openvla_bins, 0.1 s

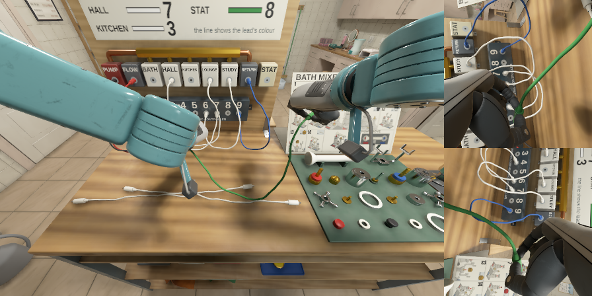R 214 -75 360, 51 23 83, -65 -54 54, 2, tips 17 34 106, 18 58 108, 7 45 63. L -108 -7 396, -57 28 78, -59 52 -62, 2, tips 16 -34 106, 19 -58 108, 7 -45 63. Base. Head 0 41. Camera 413, 0 -75 -66

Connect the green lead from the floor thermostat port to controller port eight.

124 123 132 128 117 119 0 128 128 128 128 128 128 128 128 128 139 128 133 127 139 137 0 128 128 128 128 128 128 128 128 128 128 128 128 128 128
